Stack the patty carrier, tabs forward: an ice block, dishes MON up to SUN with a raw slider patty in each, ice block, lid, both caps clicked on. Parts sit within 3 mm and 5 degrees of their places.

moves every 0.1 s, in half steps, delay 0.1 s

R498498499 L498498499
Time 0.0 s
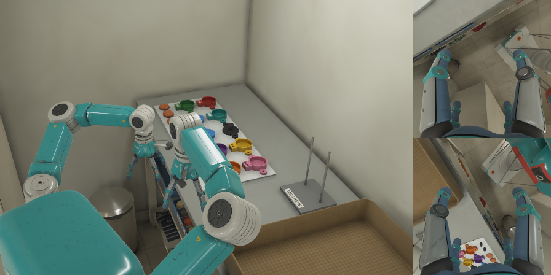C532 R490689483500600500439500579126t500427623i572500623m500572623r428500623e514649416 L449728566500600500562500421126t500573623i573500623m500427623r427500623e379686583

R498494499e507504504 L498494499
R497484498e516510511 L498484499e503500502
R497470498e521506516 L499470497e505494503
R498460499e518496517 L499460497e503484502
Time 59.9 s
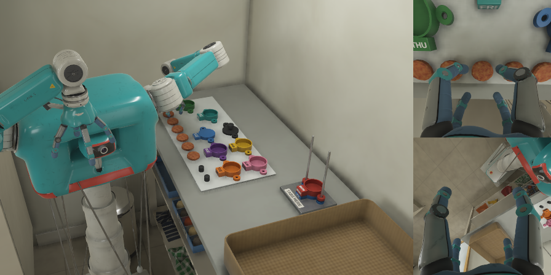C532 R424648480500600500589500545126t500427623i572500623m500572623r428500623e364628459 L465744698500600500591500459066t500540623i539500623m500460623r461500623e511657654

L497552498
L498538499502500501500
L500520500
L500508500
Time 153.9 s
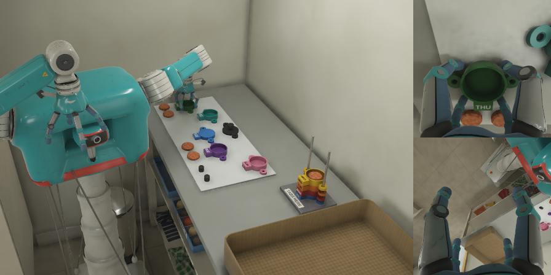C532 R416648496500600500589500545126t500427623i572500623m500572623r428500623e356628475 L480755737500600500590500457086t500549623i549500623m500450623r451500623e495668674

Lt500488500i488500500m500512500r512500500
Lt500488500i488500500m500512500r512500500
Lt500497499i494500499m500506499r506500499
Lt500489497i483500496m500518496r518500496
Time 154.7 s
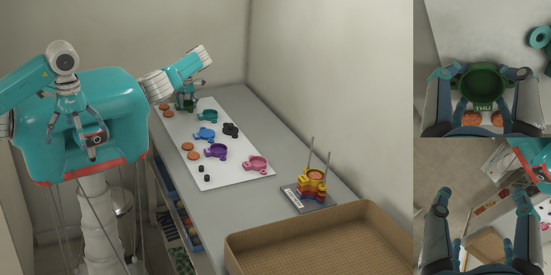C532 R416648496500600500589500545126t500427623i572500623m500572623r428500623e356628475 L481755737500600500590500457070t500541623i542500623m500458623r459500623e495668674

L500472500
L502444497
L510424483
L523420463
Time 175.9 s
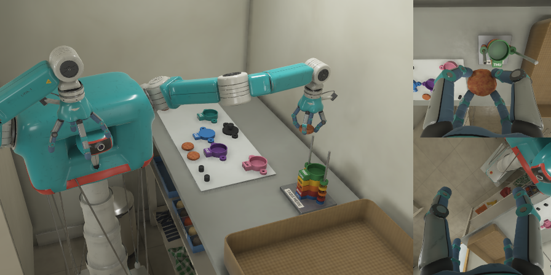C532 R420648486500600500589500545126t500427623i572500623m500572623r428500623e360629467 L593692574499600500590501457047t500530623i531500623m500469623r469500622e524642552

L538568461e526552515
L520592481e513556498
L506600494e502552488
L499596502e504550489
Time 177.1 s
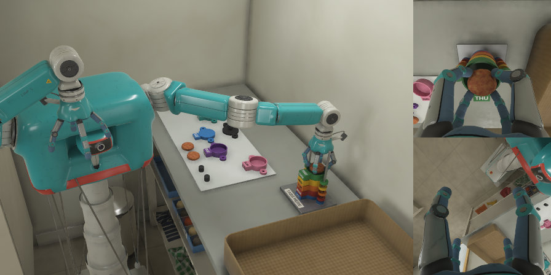C532 R420648487500600500589500545126t500427623i572500623m500572623r428500623e360629467 L602725564500600500590500457047t500530623i531500623m500469623r469500622e531663554

hold
L498494503
hold
Li492501498m501507498r507501499
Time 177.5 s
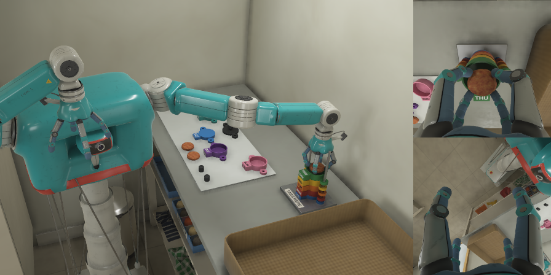C532 R420648487500600500589500545126t500427623i572500623m500572623r428500623e360629467 L602725565500600500590500457047t500530623i531500623m500469623r469500623e531663554

Li492501498m501507498r507501499
Li492501498r507501499
L499498502i492501498r506501498
L501502503i492501498r506501498
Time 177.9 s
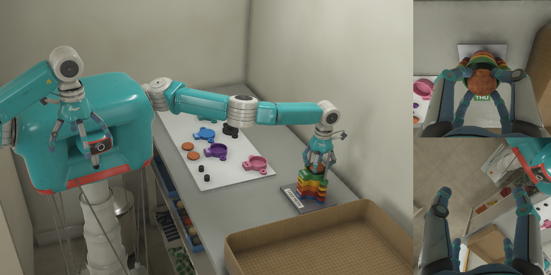C532 R420648487500600500589500545126t500427623i572500623m500572623r428500623e360629467 L602724565500600500590500456047t500530623i531500623m500469623r469500623e531663554

L503506504t500496499i494501498m500506498r505501498
L503504504t500499500i498500500m500502500r502500500
Lt500501500i501500500m500499500r499500500
Lt500502500i502500500m500498500r498500500
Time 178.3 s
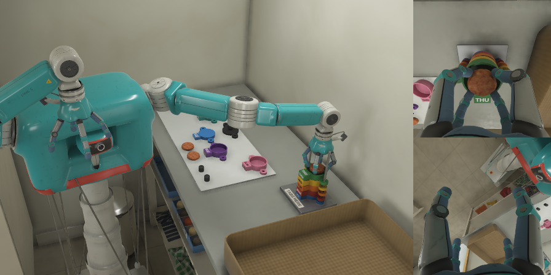C532 R420648487500600500589500545126t500427623i572500623m500572623r428500623e360629467 L603726565500600500590500456049t500531623i531500623m500469623r469500623e531664555

Lt500503500i503500500m500497500r497500500
Lt500504500i504500500m500496500r496500500
Lt500503500m500497500r496500500
hold
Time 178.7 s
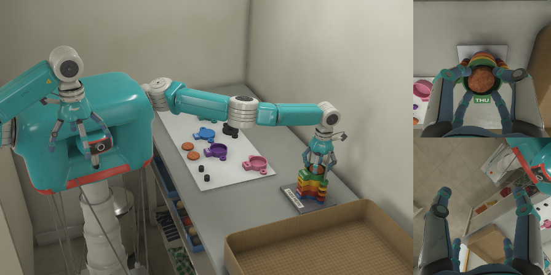C532 R420648487500600500589500545126t500427623i572500623m500572623r428500623e360629467 L603726565500600500590500457056t500535623i534500623m500465623r465500623e531664555

Lt500501500m500499500
Li501500500m500499500
hold
hold
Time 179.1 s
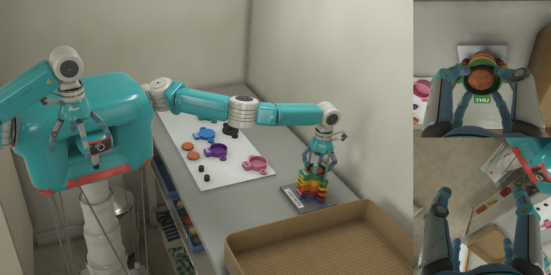C532 R420648487500600500589500545126t500427623i572500623m500572623r428500623e360629467 L603726565500600500590500457059t500536623i536500623m500464623r463500623e531664555

L496496503t500496500i495500500m500505500r505500500
L495494502
Lt500496500i495500500r505500500
Lt500496500i495500500m500505500r505500500
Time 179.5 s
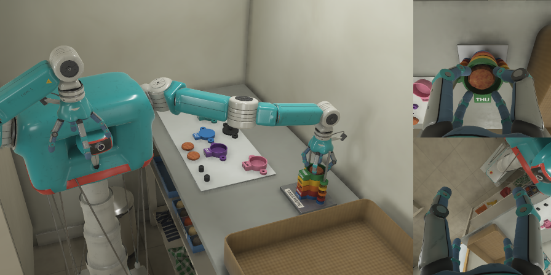C532 R420648487500600500589500545126t500427623i572500623m500572623r428500623e360629467 L602725565500600500590500457052t500533623i533500623m500468623r467500623e531664554

Lt500496500i496500500m500504500r505500500
Li495500499m500504499r504500499
L499498502t500498500i498500500m500502500r502500500
Lt500498499i496500499m500504499r504500499
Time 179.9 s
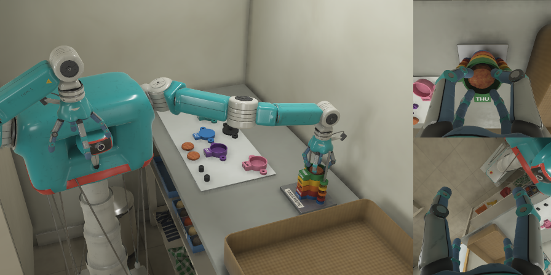C532 R420648487500600500589500545126t500427623i572500623m500572623r428500623e360629467 L602725565500600500590500457043t500528623i528500623m500472623r472500623e531664554

Lt500501500i501500500m500499500r499500500
Lt500500501m500499501r500500501
L499502502t500500501m500499501r499500501
L499508502
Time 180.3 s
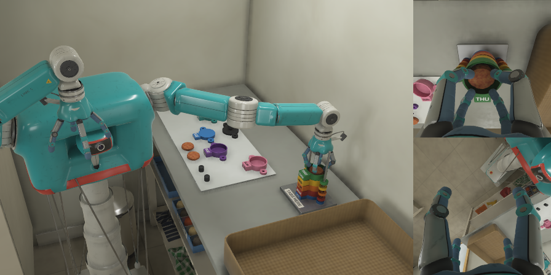C532 R420648487500600500589500545126t500427623i572500623m500572623r428500623e360629467 L602725565500600500590500457043t500528623i527500623m500472623r472500623e531664554

L499510502
L499508502
L499504502
Li500500501
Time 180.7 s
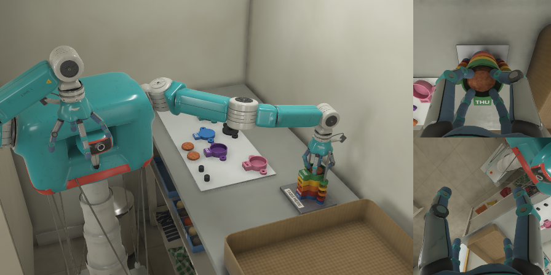C532 R420648487500600500589500545126t500427623i572500623m500572623r428500623e360629467 L602727565500600500590500456041t500528623i528500623m500473623r473500623e531665554

L499502502m500499500
Lt500495500i501500501m500504500r504500500
Lt500497499i497500499m500504499r504500499
Lt500495498i494500498m500507498r507500498
Lr505500498
Lm500506498
Lt500499500
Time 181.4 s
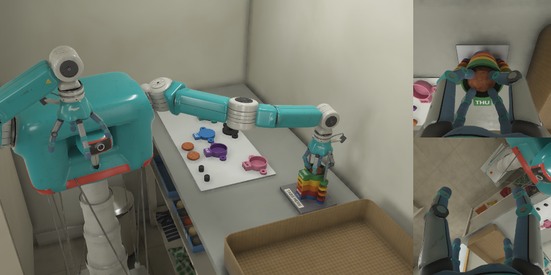C532 R420648487500600500589500545126t500427623i572500623m500572623r428500623e360629467 L602727565500600500590500456033t500523622i526500622m500477622r476500622e531665554

hold
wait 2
L500502500
hold
L499494502
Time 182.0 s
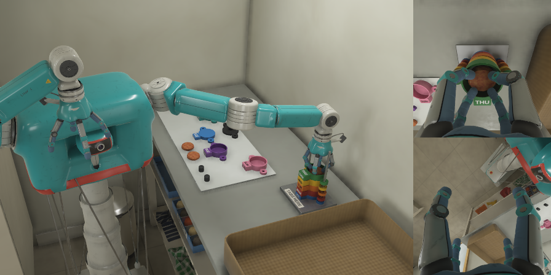C532 R420648487500600500589500545126t500427623i572500623m500572623r428500623e360629467 L602727565500600500590500456030t500523622i525500622m500479621r477500622e531665554

L499486502
L499486502t500502500i500500499m500497501r499500500
L499490502t500507501i507500502m500492502r492500502
L499494502t500510501i510500502m500488502r489500502
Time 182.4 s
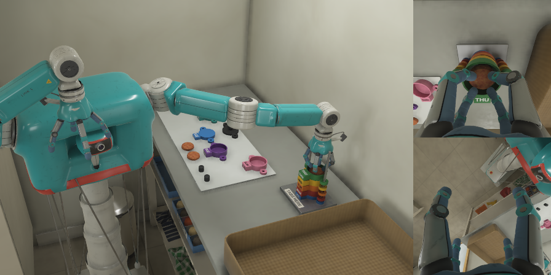C532 R420648487500600501589500545126t500427623i572500623m500572623r428500623e360629467 L602726565500600500590500456031t500524622i523500621m500479621r478500622e531664554

Li509500502r490500501
hold
Lr497500500
Li501500500
